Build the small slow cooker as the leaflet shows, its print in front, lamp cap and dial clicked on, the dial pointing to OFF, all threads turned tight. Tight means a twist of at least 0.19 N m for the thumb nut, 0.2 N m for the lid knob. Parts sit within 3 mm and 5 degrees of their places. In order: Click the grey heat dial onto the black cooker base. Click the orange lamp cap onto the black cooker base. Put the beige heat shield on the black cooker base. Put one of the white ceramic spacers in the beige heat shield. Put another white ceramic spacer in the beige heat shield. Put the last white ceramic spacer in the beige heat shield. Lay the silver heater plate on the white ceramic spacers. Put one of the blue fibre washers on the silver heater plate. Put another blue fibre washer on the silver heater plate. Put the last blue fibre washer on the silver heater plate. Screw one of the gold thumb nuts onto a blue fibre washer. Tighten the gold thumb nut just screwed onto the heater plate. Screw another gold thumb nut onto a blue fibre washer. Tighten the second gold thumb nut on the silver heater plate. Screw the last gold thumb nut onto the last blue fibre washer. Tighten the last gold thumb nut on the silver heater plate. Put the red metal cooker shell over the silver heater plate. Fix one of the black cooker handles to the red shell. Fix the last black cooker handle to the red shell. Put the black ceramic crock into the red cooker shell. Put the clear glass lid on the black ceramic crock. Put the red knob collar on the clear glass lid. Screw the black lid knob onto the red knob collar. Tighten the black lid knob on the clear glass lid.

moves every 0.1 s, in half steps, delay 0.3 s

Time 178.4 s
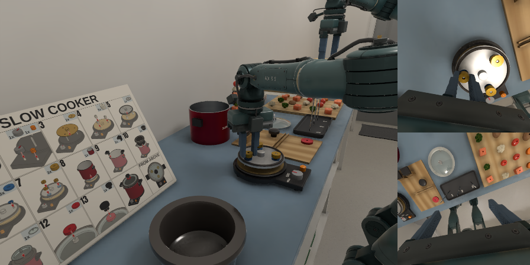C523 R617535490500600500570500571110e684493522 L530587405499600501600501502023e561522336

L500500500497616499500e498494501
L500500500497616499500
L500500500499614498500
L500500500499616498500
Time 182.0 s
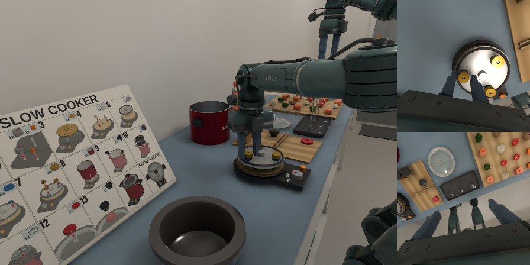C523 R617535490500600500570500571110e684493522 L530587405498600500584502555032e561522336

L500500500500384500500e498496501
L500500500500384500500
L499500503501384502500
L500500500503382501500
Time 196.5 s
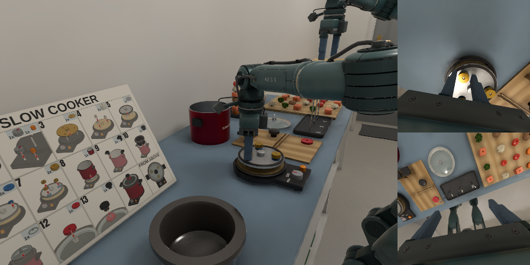C523 R617535490500600500570500571110e684493522 L530588405498600500503500600032e561523336

L500500500500384500500
L500500500500384500500
L500500500501392502500
L500500500501432502500
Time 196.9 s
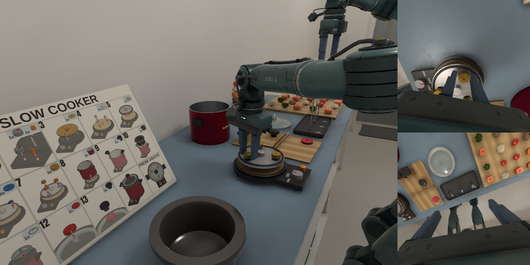C523 R617535490500600500570500571110e684493522 L530587405499600500427499569032e561523336

L500500500500474500500
hold
hold
L500500500500500500488
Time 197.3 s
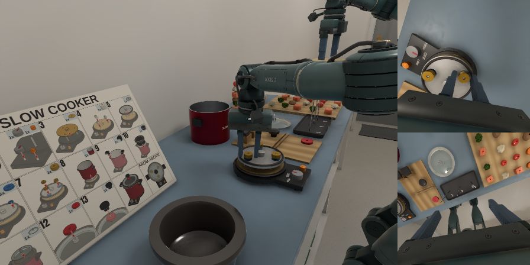C523 R617535490500600500570500571110e684493522 L530587405498600500403498523032e561523336

hold
hold
hold
L500502500500508500494
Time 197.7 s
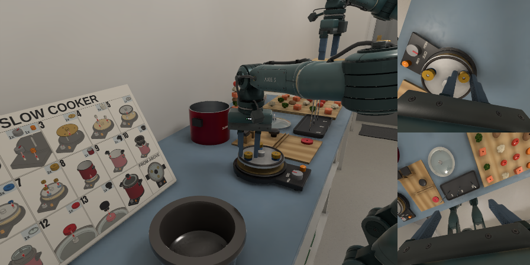C523 R617535490500600500570500571110e684493522 L530587405499600500403499523023e561523336

L500502500500550500500
L500504500500594500500
L500506500499616498500e498494501
L500508500499622498500
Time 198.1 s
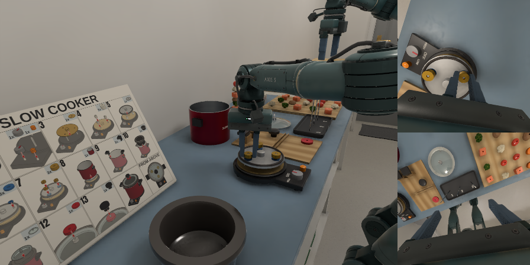C523 R617535490500600500570500571110e684493522 L530587405498600500407498537023e561523336

L500508500497624499500
L500508500497624499500
L500508500497624499500
L500508500497622499500
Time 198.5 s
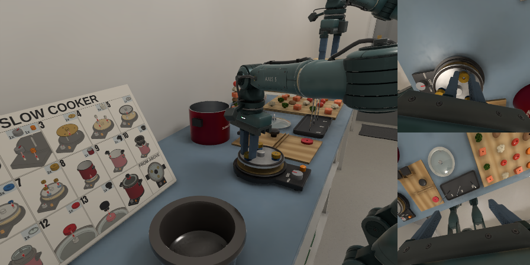C523 R617535490499600500570500571110e684493522 L530587405498600501468499595023e561523336

L500508500496622498500
L500508500496624498500e498498504
L500508500497624499500e498496504
L500508500497624499500e498496504
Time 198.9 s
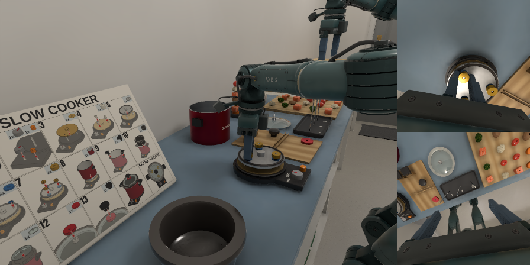C523 R617535490499600500570500571110e684493522 L530587405498600501554500584023e561523336

L500508500497624499500
L500508500497624499500
L500508500497624499500
L500508500497622499500
